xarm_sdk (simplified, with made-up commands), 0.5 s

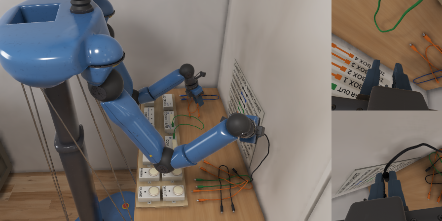R 619 -304 362, 65 42 -63, -32 -60 -74, 10. L 553 167 191, 38 5 -93, -32 94 -8, 25. Base. Camera 101 -1006 1059, 18 78 -60, 98 -22 1
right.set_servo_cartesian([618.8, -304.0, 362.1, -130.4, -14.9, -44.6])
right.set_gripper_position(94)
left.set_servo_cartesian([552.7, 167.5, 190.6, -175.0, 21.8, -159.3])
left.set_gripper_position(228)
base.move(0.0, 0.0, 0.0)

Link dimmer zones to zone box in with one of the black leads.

right.set_servo_cartesian([601.2, -332.0, 433.1, -132.1, -34.2, -42.0])
right.set_gripper_position(4)
left.set_servo_cartesian([552.7, 167.6, 190.6, -175.0, 21.8, -159.3])
base.move(0.2, 0.0, 0.0)
